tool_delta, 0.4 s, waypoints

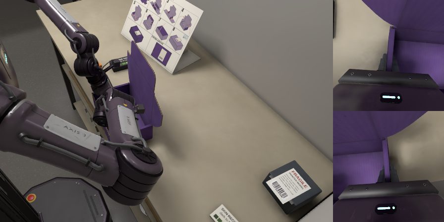R -62 801 550, 39 90 19, 43 0 -90, 10. L -160 802 753, 38 91 19, 43 0 -90, 9. Base. Camera 1665, 4 76 65, 100 -6 0

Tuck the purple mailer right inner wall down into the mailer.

R538494516500500500490 L524496510504500492491 B500500500
